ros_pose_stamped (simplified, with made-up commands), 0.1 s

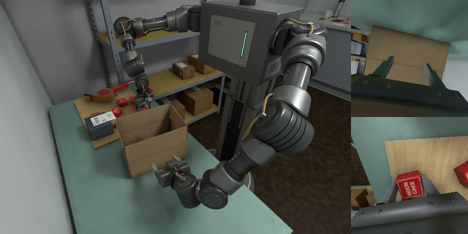R 404 -307 32, 0 0 -100, 99 11 0, 59. L 554 105 98, -18 -89 -41, 98 -20 1, 80. Base. Camera 797 508 695, -47 -63 -62, -79 61 -2
right_pose: {position: {x: 0.4038, y: -0.3068, z: 0.0325}, orientation: {x: -0.668, y: -0.744, z: -0.001, w: 0.001}}
right_gripper: {position: 0.0591}
left_pose: {position: {x: 0.5545, y: 0.1047, z: 0.0982}, orientation: {x: 0.653, y: 0.528, z: -0.419, w: 0.346}}
left_gripper: {position: 0.0803}
base: {forward: 0.0000, left: 0.0000, turn_left: 0.000}

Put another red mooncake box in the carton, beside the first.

right_pose: {position: {x: 0.4038, y: -0.3067, z: 0.0329}, orientation: {x: -0.668, y: -0.744, z: -0.001, w: 0.001}}
right_gripper: {position: 0.0540}
left_pose: {position: {x: 0.5545, y: 0.1048, z: 0.0982}, orientation: {x: 0.653, y: 0.528, z: -0.419, w: 0.346}}
